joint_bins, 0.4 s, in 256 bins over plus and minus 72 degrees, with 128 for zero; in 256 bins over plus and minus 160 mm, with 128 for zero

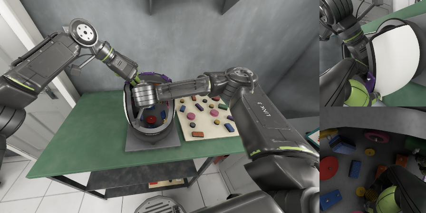R joints 97 24 -93 114 42 -100 31, 514 -108 165, 36 -69 -63, 83 55 -12, 12, tips 16 27 124, 15 65 125, 7 45 63, -10 43 56, -22 42 51. L joints 96 20 -68 74 105 -80 -91, 556 -3 258, 59 -22 -78, 63 72 28, 15, tips 13 -32 124, 23 -61 125, 5 -61 125, -10 -43 56, -22 -42 51. Torso joints 435. Base. Camera 106 -20 505, 71 -18 -68, -24 -97 0

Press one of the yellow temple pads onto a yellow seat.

124 128 119 124 117 135 121 0 128 128 128 128 128 128 128 128 128 128 128 128 128 128 128 128 128 128 128 128 128 128 1 128 128 128 128 128 128 128 128 128 128 128 128 128 128 128 128 128 128 128
